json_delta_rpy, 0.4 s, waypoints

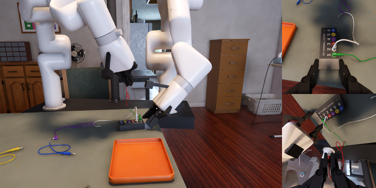R 396 176 969, -38 31 -87, -28 -94 -21, 6. L 421 261 831, 22 -67 -70, -95 -31 0, 44. Camera 1050 297 1074, -97 -11 -24, -11 99 -1

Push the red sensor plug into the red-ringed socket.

{"right": {"position": {"x": 49.4, "y": 9.2, "z": -78.4}, "rotation": {"roll": -11.9, "pitch": 2.1, "yaw": -15.2}, "grip": 0.00}, "left": {"position": {"x": 0.0, "y": 0.3, "z": 0.0}, "rotation": {"roll": -0.1, "pitch": -0.1, "yaw": -0.1}, "grip": 0.39}}
